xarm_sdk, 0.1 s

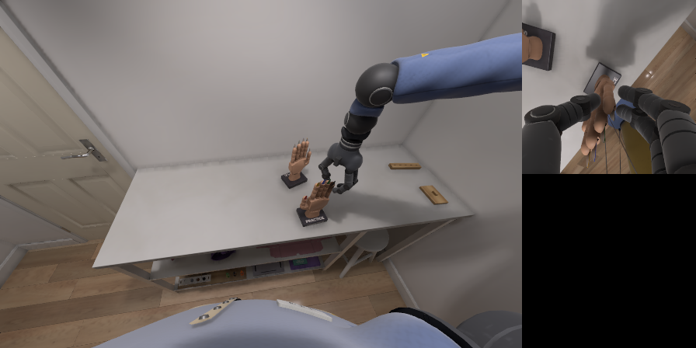R 561 -261 1088, -3 -2 -100, -74 -67 3, 23, tips 0 -23 176, 15 22 178, -15 22 178. Base. Camera 135 -4 1608, 67 3 -75, 4 -100 0
arm.set_servo_cartesian([561.0, -260.5, 1088.5, 178.1, 0.5, -48.0])
arm.set_gripper_position(128)
arm.move_thumb(0.0, -23.3, 176.0)
arm.move_index(15.2, 22.1, 178.0)
arm.move_middle(-15.2, 22.0, 178.0)
base.move(0.0, 0.0, 0.0)

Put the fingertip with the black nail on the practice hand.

arm.set_servo_cartesian([561.0, -260.5, 1088.4, 178.1, 0.5, -48.0])
arm.set_gripper_position(131)
arm.move_thumb(0.0, -24.0, 176.0)
arm.move_index(15.2, 21.6, 177.9)
arm.move_middle(-15.2, 21.3, 178.0)
